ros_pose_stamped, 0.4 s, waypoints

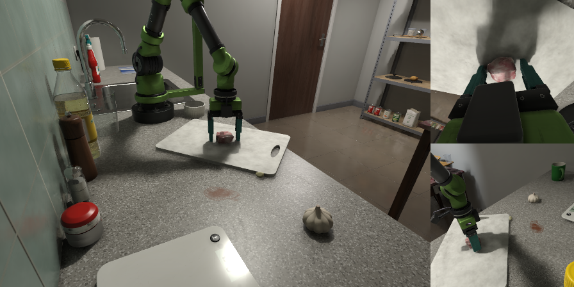R 344 154 27, 5 -2 -100, -35 -94 1, 76. Camera 978 -173 372, -80 37 -46, 42 91 0
pose: {position: {x: 0.3437, y: 0.1544, z: 0.0267}, orientation: {x: 0.984, y: -0.176, z: 0.028, w: 0.008}}
gripper: {position: 0.0761}

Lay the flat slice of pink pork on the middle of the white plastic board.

pose: {position: {x: 0.3795, y: 0.1525, z: 0.0745}, orientation: {x: 0.976, y: -0.214, z: 0.024, w: 0.005}}
gripper: {position: 0.0401}
